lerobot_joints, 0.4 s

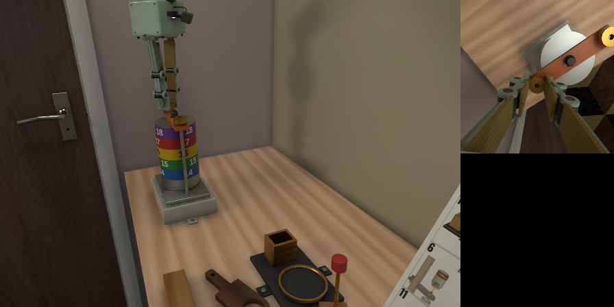R joints -58 53 69 0 58 100, 543 821 1074, 0 0 -100, -67 -74 0, 28. Torso joints 236. Camera 408 -43 1273, 31 87 -39, 94 -35 -3
{"j1.pos": -58.0, "j2.pos": 52.7, "j3.pos": 69.1, "j4.pos": 0.1, "j5.pos": 58.0, "j6.pos": 100.1, "grip.pos": 16, "t1.pos": 235.8}

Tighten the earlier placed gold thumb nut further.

{"j1.pos": -58.0, "j2.pos": 52.7, "j3.pos": 69.1, "j4.pos": 0.1, "j5.pos": 58.0, "j6.pos": 100.1, "grip.pos": 28, "t1.pos": 235.8}
